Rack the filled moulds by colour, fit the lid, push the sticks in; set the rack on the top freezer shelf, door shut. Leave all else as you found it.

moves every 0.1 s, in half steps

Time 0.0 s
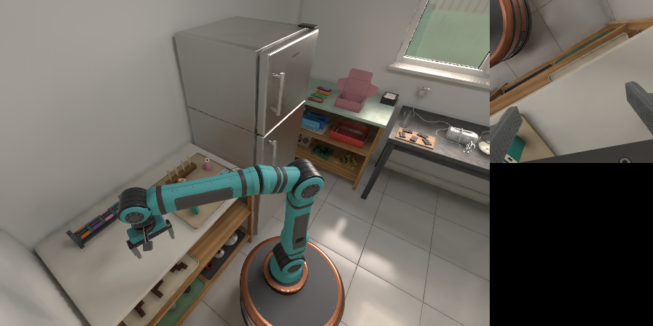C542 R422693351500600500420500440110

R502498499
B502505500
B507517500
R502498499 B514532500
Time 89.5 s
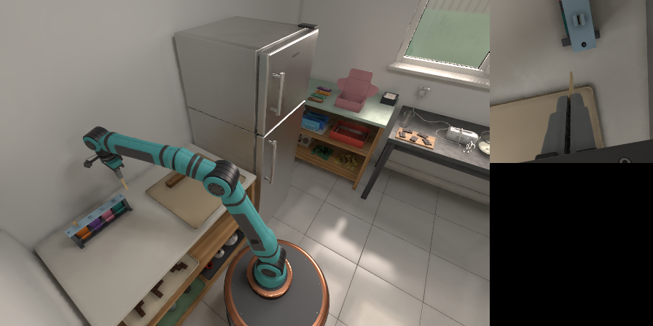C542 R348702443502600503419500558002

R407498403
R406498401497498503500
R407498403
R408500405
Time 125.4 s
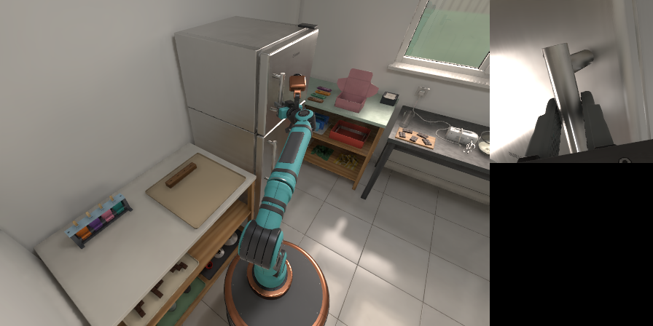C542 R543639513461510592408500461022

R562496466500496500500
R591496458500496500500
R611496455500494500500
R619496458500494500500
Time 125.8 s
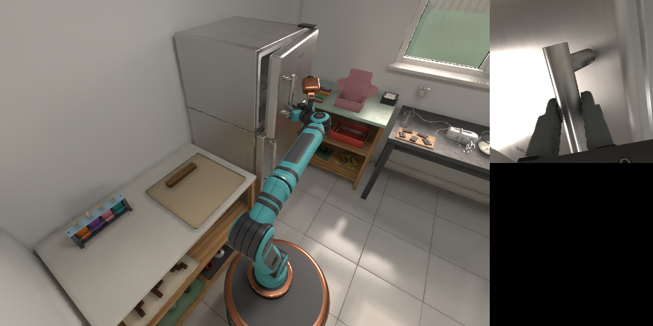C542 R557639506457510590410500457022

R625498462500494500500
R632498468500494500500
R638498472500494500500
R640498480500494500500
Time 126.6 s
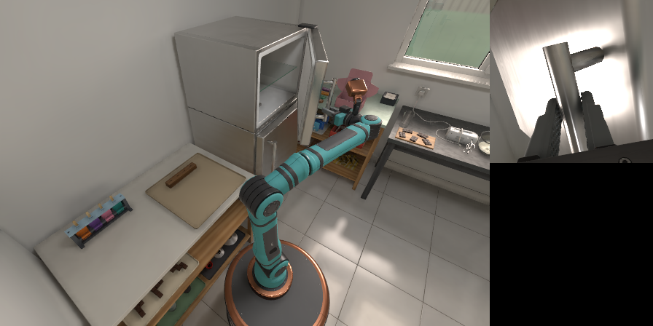C542 R601639498448511585415500448022

R641498512501494502500
R640498520501492502500
R638498525500492500500
R634498531500492500500
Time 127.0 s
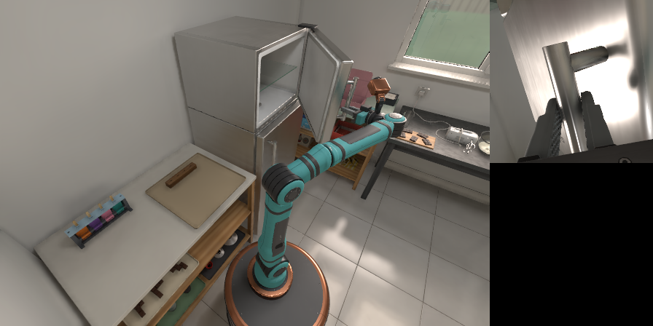C542 R624639500443511582418500443022

R632498538500492500500
R630498543501492502500
R628498548501492502500
R626498554501494502500
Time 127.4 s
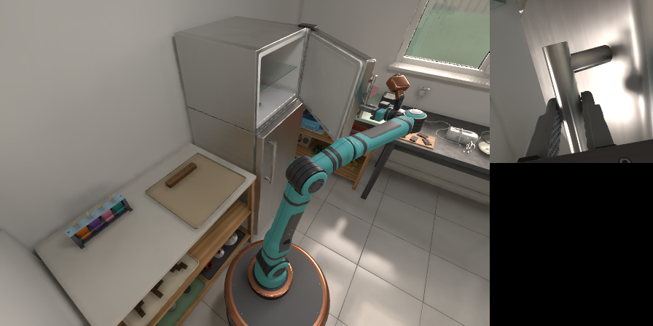C542 R646639507439510579421500439022

R622498560500494500500
R620498565500492500500
R618498570500492500500
R614498576500492500500
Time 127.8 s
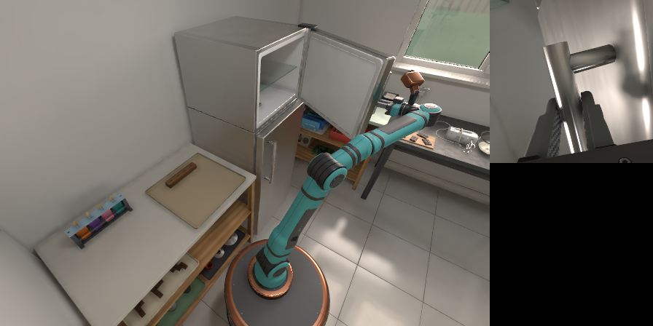C542 R666639517435510575424500435022

R609498579500492500500
R600498578500492500500
R589498574501494502500
R569498562501496502500
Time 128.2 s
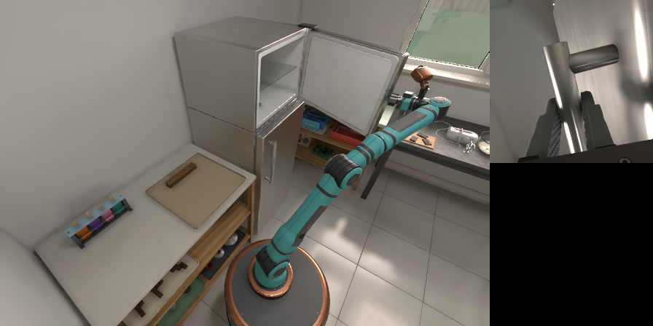C542 R682639530431510572428500431022

R545498543500498500500
R524500524
hold
hold
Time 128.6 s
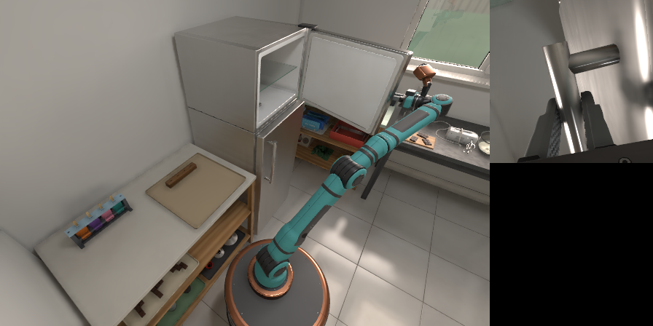C542 R687639534430510571429500430022

hold
R500498500500502500524
hold
hold
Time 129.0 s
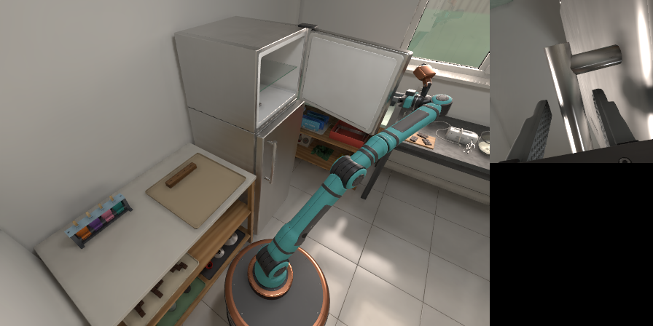C542 R687639534431510571428500430046

hold
R500496496
R511496484
R525494472
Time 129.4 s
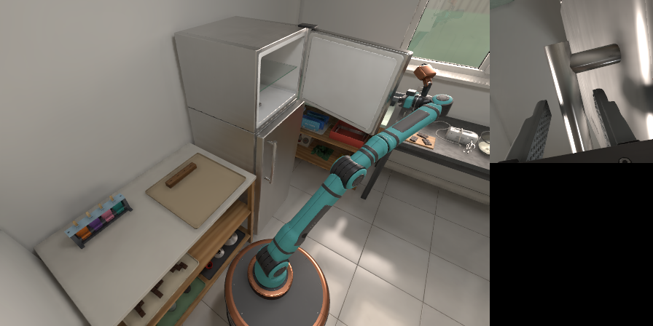C542 R688639533431510572428500431046

R542492451500502500500
R554490433500506500500
R560488413500512500500
R554488395500516500500
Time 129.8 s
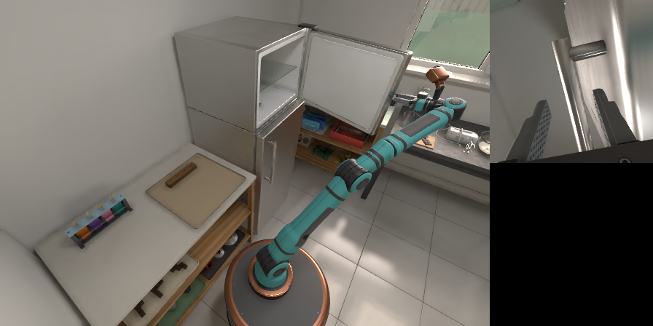C542 R697638523434510574425500434046

R512496392497512499500
R463508396494508496500
R420522406490506491500
R399534415486508489500
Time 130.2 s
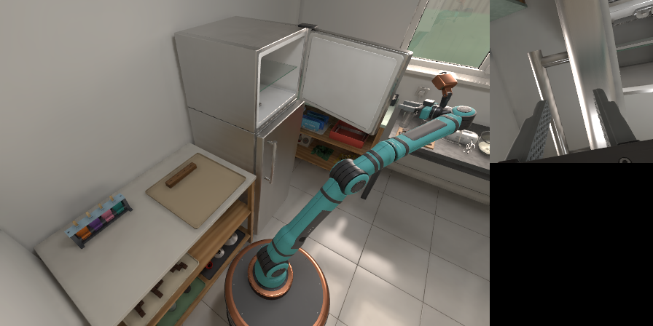C542 R692639506438514578422499438046

R396542421483510486500
R394546427479512483500
R392544429479512481500
R390540428479510481500
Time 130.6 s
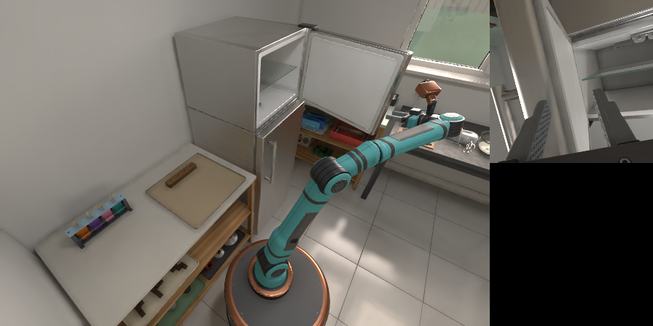C542 R675647494446527579418500443046

R386530430480504485500
R384520429481498487500
R388506433485490491500
R397494438489484494500
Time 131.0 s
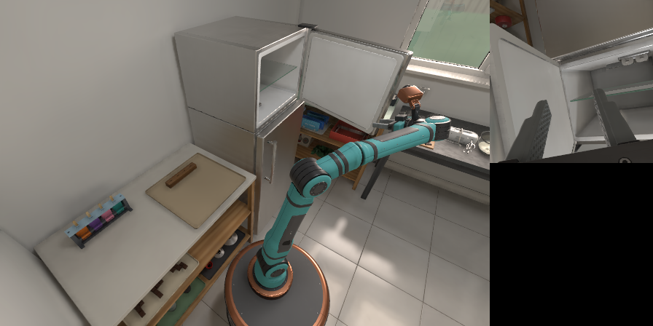C542 R656650482447538576418501442046

R417488451492484497500
R443488466495486498500
R467492480
hold
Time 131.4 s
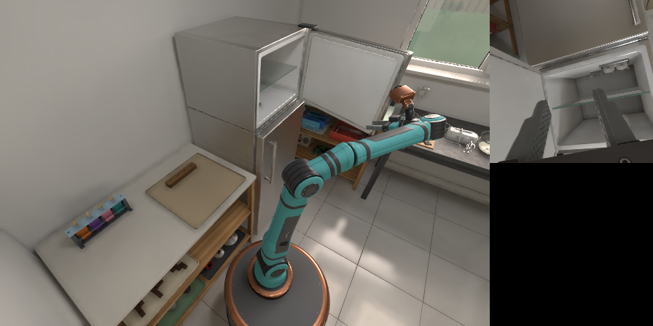C542 R647649477443541571422500437046

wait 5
R497496499
hold
hold
R478502499499498498534
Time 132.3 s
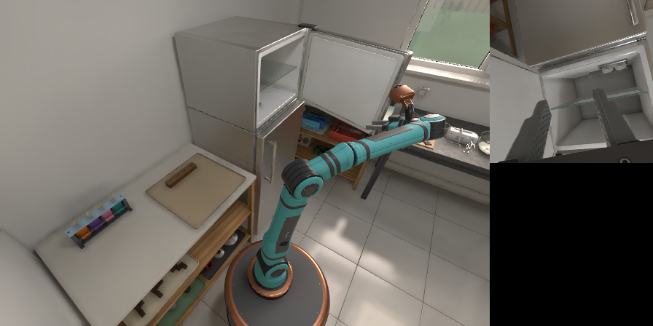C542 R646649477442541571423500437046

R455508498499498494500
R417516499499498487500
R388522499499498483500
R368528499500496480500
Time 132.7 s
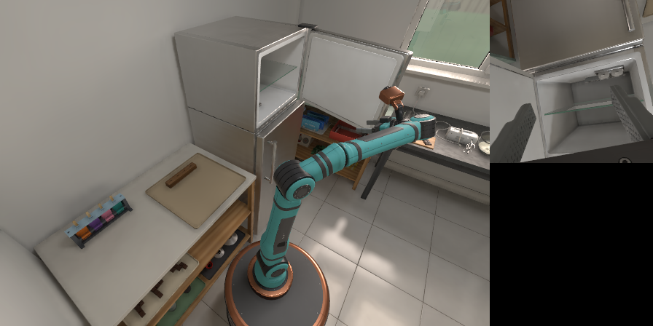C542 R636651477444544570424504436080

R361530498499496478500
R361530496499494478500
R362530493499492478500
R361530491499492478500
